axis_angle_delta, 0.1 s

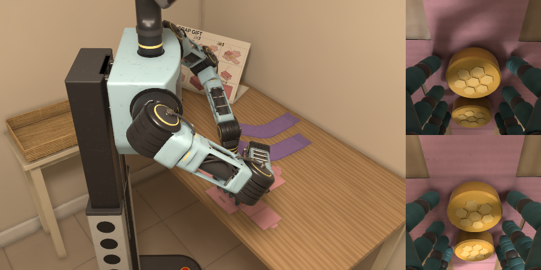R 346 70 23, -10 14 -98, -82 -57 0, 68, tips 19 -42 131, 19 42 131, -19 41 131, -19 -42 131. L 307 125 22, 9 -14 -99, 82 58 -1, 67, tips 19 42 131, 19 -41 131, -19 -41 131, -19 41 131. Base. Camera 140 -906 1032, 4 79 -61, 100 -4 3

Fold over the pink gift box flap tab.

right gripper: 10.1; thumb: 0.0 -1.8 0.0; index: 0.0 1.9 0.0; middle: 0.0 2.0 0.0; ring: 0.0 -2.0 0.0
left position: -0.2 0.4 1.9; gripper: 6.5; thumb: 0.0 -0.3 0.0; index: 0.0 0.3 0.0; middle: 0.0 0.3 0.0; ring: 0.0 -0.3 0.0
base: 0.0 0.0 0.0
